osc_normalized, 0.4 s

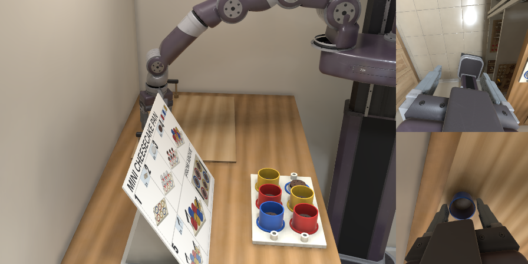R 231 -698 911, -8 -9 -99, -75 66 0, 68. L 442 211 1093, 0 0 -100, 0 -100 0, 94. Base. Camera 1437 -150 1594, -84 -28 -47, -32 95 0

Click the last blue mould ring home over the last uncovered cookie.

[0.000, 0.006, -0.028, 0.000, 0.000, 0.000, -0.45, 0.000, 0.000, 0.000, 0.000, 0.000, 0.000, -1.00, 0.000, 0.000, 0.000]
